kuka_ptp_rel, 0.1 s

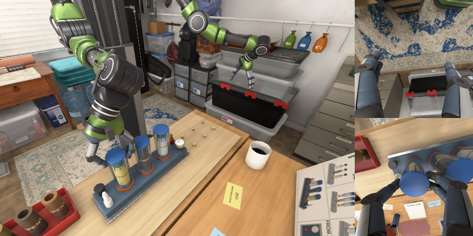R joints -6 31 59 -39 -90 -89, 658 -228 1021, 0 1 -100, -9 100 1, 47, tips 0 -32 144, 12 32 146, -12 32 146. L joints 41 33 46 -27 -110 -43, 442 593 970, 0 0 -100, -100 0 0, 126, tips 0 75 145, 12 -74 147, -12 -74 147. Torso joints 838. Base. Camera 1014 -248 1383, -68 44 -59, 55 84 -1

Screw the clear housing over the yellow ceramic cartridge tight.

R: PTP_REL {A1 0.46, A2 2.76, A3 -4.91, A4 2.64, A5 -3.98, A6 9.35}
R: GRIP(32.1)
R: SET_thumb({thumb_x 0.0, thumb_y -3.6, thumb_z 1.5})
R: SET_index({index_x 0.0, index_y 3.6, index_z 1.1})
R: SET_middle({middle_x 0.0, middle_y 3.7, middle_z 1.7})
